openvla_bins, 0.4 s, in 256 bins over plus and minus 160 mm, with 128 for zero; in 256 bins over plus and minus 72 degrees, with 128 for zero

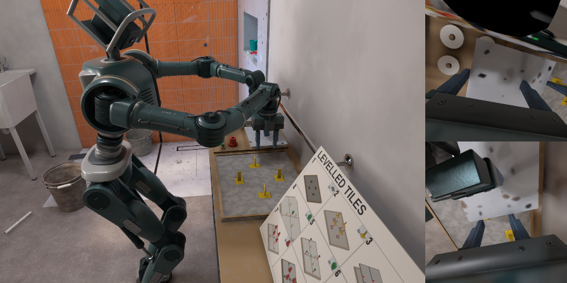R 203 14 1127, 4 90 43, 100 -6 3, 52. L 209 -55 1245, 21 90 37, 9 36 -93, 110. Base. Camera 635, -5 -89 -46

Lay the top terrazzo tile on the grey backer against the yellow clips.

128 128 128 128 128 128 122 128 128 128 128 128 128 255 127 83 128
